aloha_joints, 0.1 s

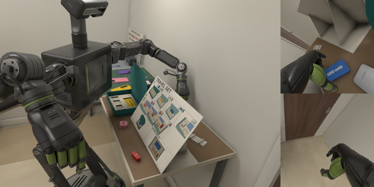R joints 106 100 -68 124 85 -94 36, 330 -447 331, -1 -1 -100, 97 -26 -1, 30, tips 15 16 124, 15 78 125, 6 44 75, -10 40 66, -21 39 60. L joints 79 79 -97 90 125 -56 -74, 423 385 69, 1 -1 -100, -37 93 -1, 71, tips 15 12 123, 15 -105 124, 6 -43 75, -10 -40 66, -21 -39 60. Torso joints 461. Base. Camera 581 -686 680, -32 83 -47, 92 39 6
[1.386, 1.380, -1.694, 1.579, 2.190, -0.970, -1.289, 0.74, 0.015, 0.012, 0.123, 0.015, -0.105, 0.124, 0.006, -0.043, 0.075, -0.010, -0.040, 0.066, -0.021, -0.039, 0.060, 1.848, 1.747, -1.194, 2.157, 1.492, -1.635, 0.626, 0.31, 0.015, 0.016, 0.124, 0.015, 0.078, 0.125, 0.006, 0.044, 0.075, -0.010, 0.040, 0.066, -0.021, 0.039, 0.060, 0.461, 0.000, 0.000, 0.000]

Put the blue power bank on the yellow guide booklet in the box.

[1.384, 1.378, -1.695, 1.576, 2.191, -0.968, -1.291, 0.71, 0.015, 0.006, 0.124, 0.015, -0.101, 0.125, 0.006, -0.043, 0.074, -0.010, -0.040, 0.066, -0.022, -0.039, 0.061, 1.848, 1.747, -1.194, 2.157, 1.492, -1.636, 0.626, 0.31, 0.015, 0.016, 0.125, 0.015, 0.078, 0.125, 0.006, 0.044, 0.075, -0.010, 0.040, 0.066, -0.021, 0.039, 0.060, 0.461, 0.000, 0.000, 0.000]
